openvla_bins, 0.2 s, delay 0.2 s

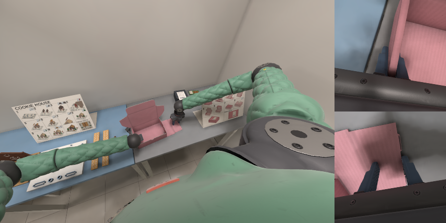R 77 99 975, -7 66 75, 90 -29 34, 45. L -246 216 870, -21 19 96, 91 -33 26, 9. Base. Head -29 50. Camera 828, 0 -64 -77

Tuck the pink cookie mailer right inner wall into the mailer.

127 123 121 128 128 128 101 128 128 128 128 128 128 16 128 128 128 128 128
